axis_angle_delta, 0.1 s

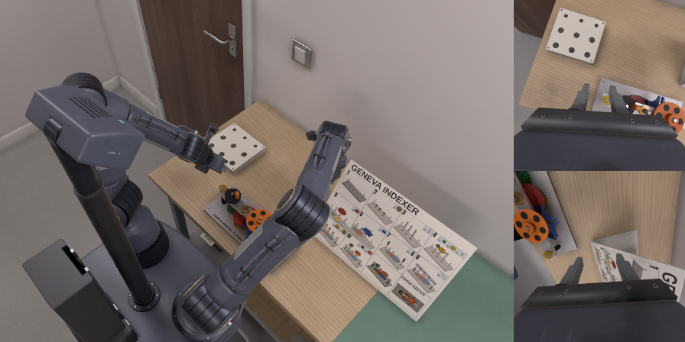R 553 -138 222, 0 0 -100, 99 -16 0, 62. L 395 164 183, 48 10 -87, 21 -98 0, 36. Base. Camera -132 -559 1292, 43 44 -79, 72 -69 0

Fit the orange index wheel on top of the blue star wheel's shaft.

right position: 0.0 0.0 0.0
left position: 0.3 5.0 0.1; rotation: 0.87 -0.13 0.48 0.4
base: 0.0 0.0 0.0
